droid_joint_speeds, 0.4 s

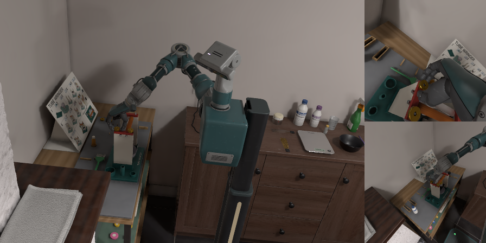R joints 119 59 -124 130 59 -65 79, 481 -173 259, -1 -2 -100, 100 -2 -1, 27, tips 15 26 124, 24 68 125, 6 69 126, -10 42 57, -22 41 52. Torso joints 715. Base. Camera 209 1233 1194, -1 -85 -52, -99 -5 10

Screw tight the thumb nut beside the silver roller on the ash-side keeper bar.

[0.07, 0.25, -0.09, -0.32, 1.06, 0.78, -2.34, 0.70, 0.000, 0.000, 0.000, 0.000, 0.000, 0.000, 0.000, 0.000, 0.000, 0.000, -0.003, 0.010, 0.000, -0.001, 0.007, -0.001, 0.000, 0.000, 0.000]
